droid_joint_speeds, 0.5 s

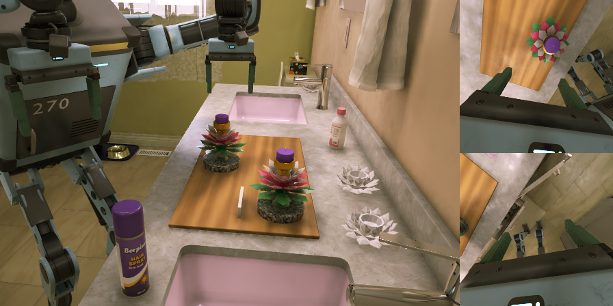R joints 148 39 -91 106 -68 98 -112, 470 -168 221, 0 0 -100, 0 -100 0, 110. L joints 146 58 -92 115 109 -100 15, 448 275 199, 1 -1 -100, -70 -72 0, 95. Torso joints 309. Base. Camera 1077 -404 426, -62 67 -41, 73 68 2

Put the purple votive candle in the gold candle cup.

[0.00, 0.00, 0.00, 0.00, 0.00, 0.00, 0.00, 0.00, 0.08, 0.35, 0.01, 0.12, 0.01, -0.13, -0.22, 0.00, 0.000, 0.000, 0.000, 0.000]
